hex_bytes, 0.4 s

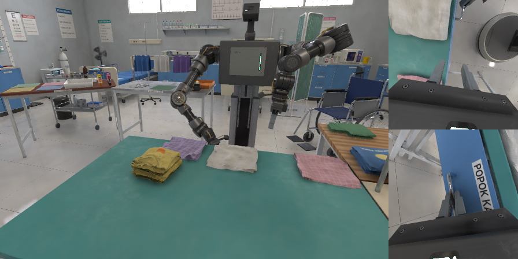R 160 604 1034, 35 39 -86, -12 -89 -45, 9. L 369 368 975, -16 99 -3, 34 8 94, 40. Base. Camera 1277, 0 37 93, 100 0 0

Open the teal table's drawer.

8C774B6EC800800800FFF800800800800800800A31800800800
